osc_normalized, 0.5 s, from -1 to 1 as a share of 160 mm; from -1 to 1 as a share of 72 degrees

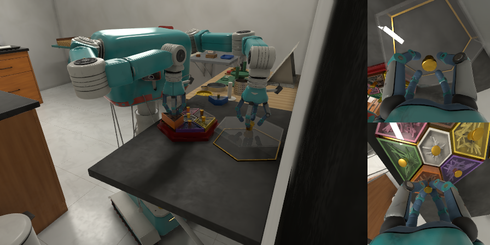R 342 -72 89, -1 0 -100, 75 -66 -1, 7, tips 0 -12 123, 10 0 123, 0 9 123, -10 0 123. L 579 81 93, -1 -1 -100, 94 35 -2, 46, tips 0 30 123, 29 0 123, 0 -29 123, -29 0 123. Base. Camera 963 -539 431, -69 57 -45, 64 77 0

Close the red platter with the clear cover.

[-0.001, -0.001, -0.157, 0.002, -0.005, 0.000, 1.00, 0.000, 0.000, 0.000, 0.000, 0.000, 0.000, 0.000, 0.000, 0.000, -0.001, 0.006, -0.005, -0.001, 0.000, -0.075, 0.000, 0.000, 0.000, 0.51, 0.000, -0.047, 0.000, -0.044, 0.000, 0.000, 0.000, 0.053, 0.000, 0.056, 0.000, 0.001, 0.000, 0.000, 0.001]
